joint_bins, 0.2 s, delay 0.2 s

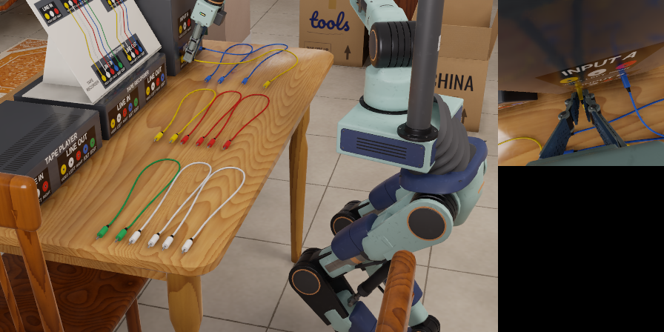R joints 57 79 89 81 -84 68 13, 694 -140 812, 39 8 -92, 21 -98 0, 11. Torso joints 213. Base. Camera -494 1634 1571, 43 -77 -47, -88 -48 -1

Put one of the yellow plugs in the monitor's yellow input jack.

131 129 129 133 127 128 130 0 129 128 128 128
